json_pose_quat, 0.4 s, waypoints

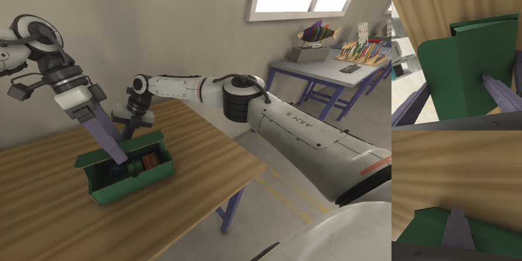R 630 21 58, 7 52 -85, 2 -86 -52, 0. L 489 10 177, -26 -23 -94, 96 2 -27, 110. Base. Camera 146 -41 461, 69 -36 -63, -47 -88 0
{"right": {"position": [0.630, 0.021, 0.058], "rotation": [0.269, -0.963, -0.001, -0.034], "gripper": 0.000}, "left": {"position": [0.489, 0.010, 0.177], "rotation": [0.016, -0.678, -0.713, 0.177], "gripper": 0.110}, "base": [0.000, 0.000, 0.000]}

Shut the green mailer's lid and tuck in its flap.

{"right": {"position": [0.628, 0.022, 0.057], "rotation": [0.267, -0.963, 0.002, -0.033]}, "left": {"position": [0.498, 0.010, 0.162], "rotation": [-0.049, -0.690, -0.713, 0.112], "gripper": 0.107}}
